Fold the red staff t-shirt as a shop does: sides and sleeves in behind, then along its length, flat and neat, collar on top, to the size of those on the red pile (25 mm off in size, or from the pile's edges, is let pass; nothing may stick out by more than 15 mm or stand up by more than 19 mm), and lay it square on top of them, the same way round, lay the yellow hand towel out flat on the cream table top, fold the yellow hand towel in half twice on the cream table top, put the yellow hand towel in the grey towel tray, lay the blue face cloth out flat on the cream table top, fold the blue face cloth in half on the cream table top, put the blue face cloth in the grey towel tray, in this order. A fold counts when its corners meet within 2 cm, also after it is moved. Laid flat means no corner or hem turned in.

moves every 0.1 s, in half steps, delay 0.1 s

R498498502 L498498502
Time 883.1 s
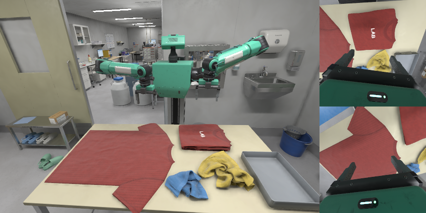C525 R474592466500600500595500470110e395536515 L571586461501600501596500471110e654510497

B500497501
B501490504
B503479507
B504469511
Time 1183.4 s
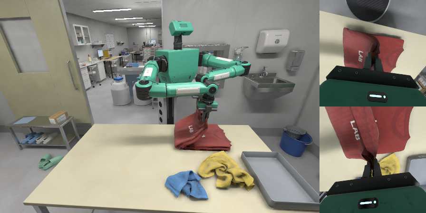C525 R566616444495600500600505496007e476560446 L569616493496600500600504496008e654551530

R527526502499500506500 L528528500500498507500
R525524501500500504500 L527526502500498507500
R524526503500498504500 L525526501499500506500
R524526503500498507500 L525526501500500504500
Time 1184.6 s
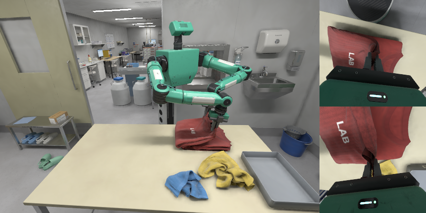C525 R582633443482598501598519496007e500567448 L584633492483598501598517495008e668564546

R511508502 L509510501500498504500
R506506501 L505506503
R503504502501500503500 L503504502501500503500
hold
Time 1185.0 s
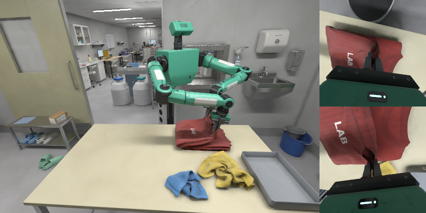C525 R583635443480598501598521496007e503568449 L586635492480598501598520496008e669565548

R502498501 L502500501
hold
hold
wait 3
R501498503 L501498503
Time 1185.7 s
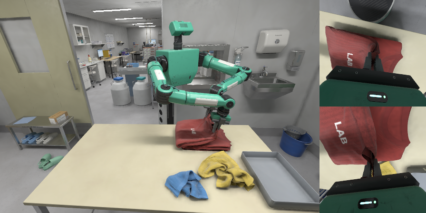C525 R584635443479598501598521496007e504568449 L586636492480598501598520496008e669566548

R503500502 L503498502501500503500
R506502501500500504500 L508500502500500504500
R511504502 L513504501499500506500
R517504503499500506500 L515506502500500507500
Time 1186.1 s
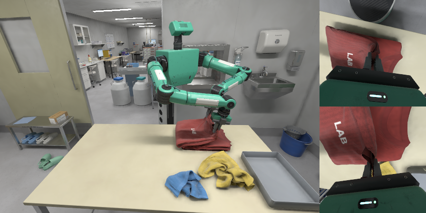C525 R585636443477597501597523495007e506568449 L588636492477597501597523495008e670566550

R517506503499500509500 L518508501501500510500e512502519
R518508501501500510500 L518510501501500510500e511506521
R516510500499498509500 L518510501499498509500e509510520
R515510502499498509500 L515510502499498509500e509512520
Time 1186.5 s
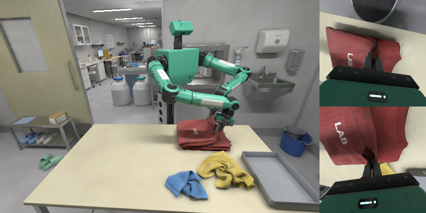C525 R589638443471596501596529496007e514569452 L592638492470596501595530496008e673568555

R515510502499500509500 L515510502499500509500
R513510501500500507500 L515512502499500509500
R513512501500500507500 L513512501502500508500
R513514501499500509500 L514514499502500508500
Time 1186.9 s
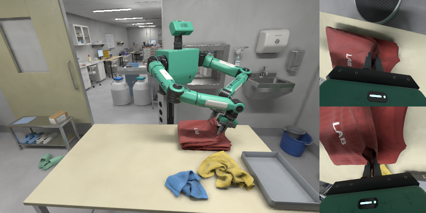C525 R592641443466594502594534496007e520569454 L595641492465594501594535496008e675569558

R512514500499500509500 L512514500499500509500
R511514502499500509500 L511516502499500509500
R511516502500498507500 L511516502500500507500
R509516501500498507500 L509516501500500507500
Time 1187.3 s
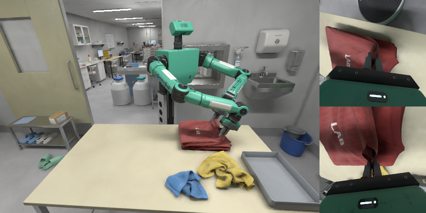C525 R595645443459591502591541495007e528571458 L598645492459591502591541495008e676572562

R507516500500500507500 L509516501499500509500
R508518502500500507500 L509516501499498509500
R508518502500500507500 L509518501500498507500
R506514501500500507500 L506516501501500505500
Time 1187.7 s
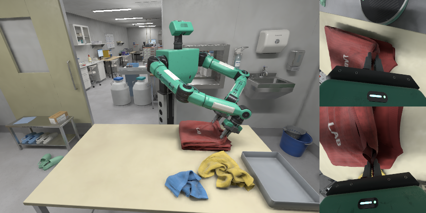C525 R598649443454589502589546496008e535573463 L600649492453588502588547496008e676576565

R503512502499500506500 L503514502501500505500
R500508500 L502510501
R499504502 L500504500499500502500
R499502502500500500500
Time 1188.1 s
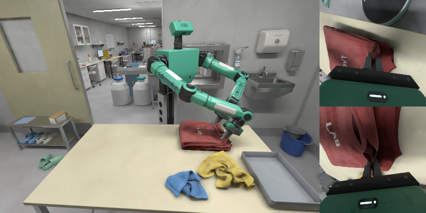C525 R599651442451587502587549496008e541574467 L601652492450587502587550496008e676578567

hold
L497498501
hold
hold
hold
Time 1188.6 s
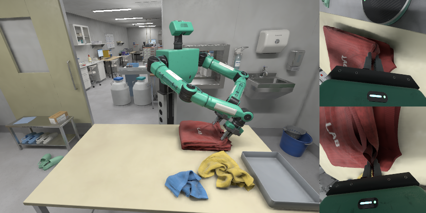C525 R599652443450587502587550495008e541574467 L601652492450587502587550496008e676579567

hold
L497498498
hold
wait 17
R499498502501500494508 L502498501501500494510
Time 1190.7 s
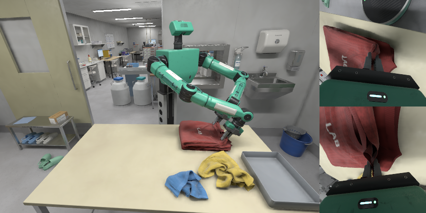C525 R599652443450587502587550495008e541574467 L601652491450587502587550496008e675579566

R502496501502498489515 L504498500500500488514
R503496499500498481500 L504496500500500481500
R504496500499500474506 L503498502499500474506
R504496500500502469500 L504496500499500471500e493470465
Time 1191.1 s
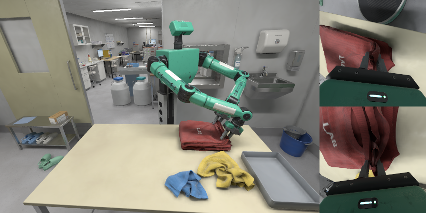C525 R600652443458591502590542496023e537574464 L602652491458591502590542496022e675576564

R504496500500500469506 L503496502500502469506
R506496501499500471500 L506496501500500469500
R509496501499500471500 L509496501499500471500
R512496503499500474500 L513496501498500476500
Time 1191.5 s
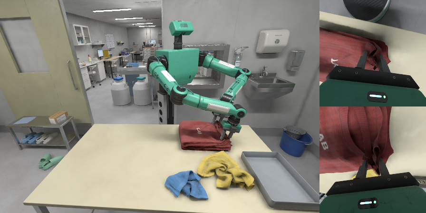C525 R602651442479598501598521496035e524574457 L604651491479598502598521496034e674570557

R515496502500500477500 L516498500497500477500
R518498501500500481500 L516498500498500480500
R519498500499500486500 L519498500499500486500
R522498499 L523500500501500491500
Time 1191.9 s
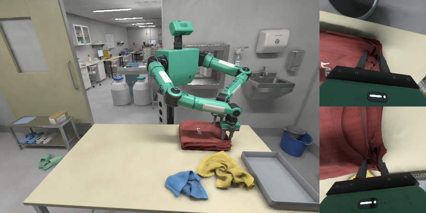C525 R605651442496600500600504496035e517576455 L607651491496600500600504495034e672567553

R523500500499500497500 L525500501
R524502503 L524500503
R524500503 L525500501
R523498500 L523500500
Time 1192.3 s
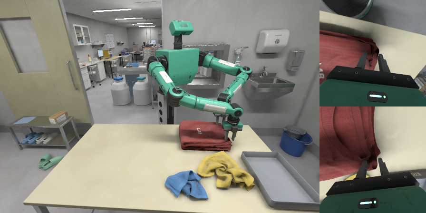C525 R610651442500600500600500496035e521576457 L612651491500600500600500495034e673566554

R523498500 L522498499
R521496501 L522496499
R518490501 L519492500
R513480498 L513480501
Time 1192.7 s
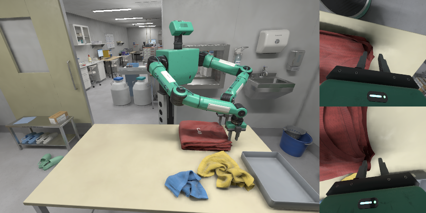C525 R616651442500600500600500496035e527576459 L618651491500600500600500495034e675565557

R507468500500500500494 L506468501500500500494e506480501
R496452502 L497452501e507472500
R486440503500500500486 L487440502500500500489e505470496
R476428502 L475428503e502468492
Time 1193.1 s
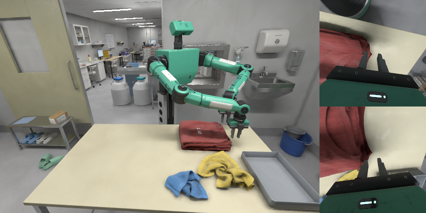C525 R618645442500600500600500496029e528572458 L620645491500600500600500495028e677561558

R469424500500500500495 L470426503500500500495e498468487
R469434500 L470434503
R475452503 L476450502
R486472503 L486472501
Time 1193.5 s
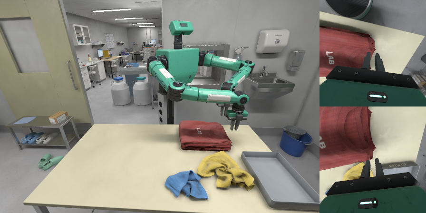C525 R612630442500600500600500496016e521566453 L615630491500600500600500495015e677554556

hold
hold
hold
R497498501
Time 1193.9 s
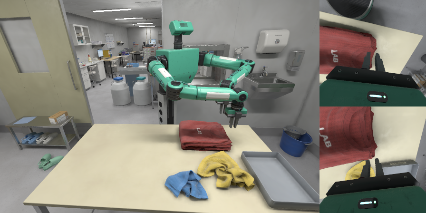C525 R611626442500600500600500496016e519564452 L613626491500600500600500495015e677553555

R496498500
hold
R497498501
hold
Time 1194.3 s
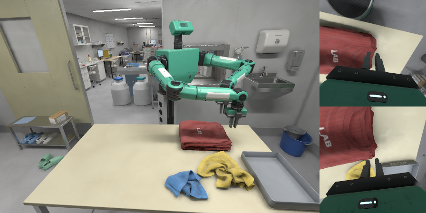C525 R611626442500600500600500496016e519564452 L613626491500600500600500495015e677553555

hold
R493506500500500500497 L493506503
R486514501500500500495 L485514505500500500496
R478524501 L478522505
R474528501 L476528504
